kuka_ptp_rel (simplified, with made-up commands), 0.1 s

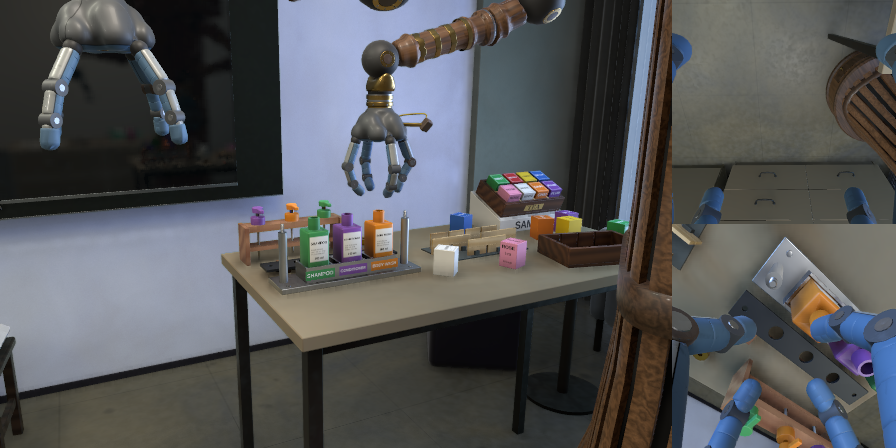R joints 76 64 -121 111 53 -74 -1, 503 -349 193, 0 -1 -100, 66 75 0, 72, tips 0 -46 179, 45 0 179, 0 45 179, -46 0 179. L joints -50 57 86 104 -58 -101 48, 651 265 360, 0 0 -100, 13 -99 0, 195, tips 0 110 179, 110 0 179, 0 -110 179, -110 0 179. Torso joints 652. Base. Camera -4 834 418, 45 -86 -24, -89 -46 0

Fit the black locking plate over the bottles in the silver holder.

R: PTP_REL {A1 -0.99, A2 1.93, A3 -0.96, A4 -0.92, A5 1.38, A6 2.20, A7 -8.74}
R: GRIP(77.0)
